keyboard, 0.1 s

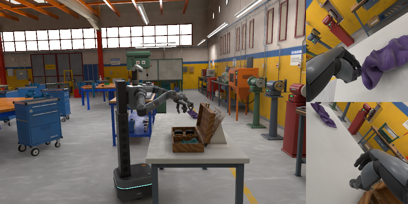R 274 443 2238, 4 100 1, 93 -4 38, 40, tips 17 18 123, 26 75 124, 6 75 125, -13 40 66. L 470 542 2882, 4 100 1, -99 4 -15, 0, tips 17 -42 121, 24 -58 124, 6 -53 122, -14 -43 56. Base. Camera 1429, 0 15 99, 100 3 0

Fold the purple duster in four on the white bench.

R> d1 f1 w3 q1 L> a2 r9 s2 l1
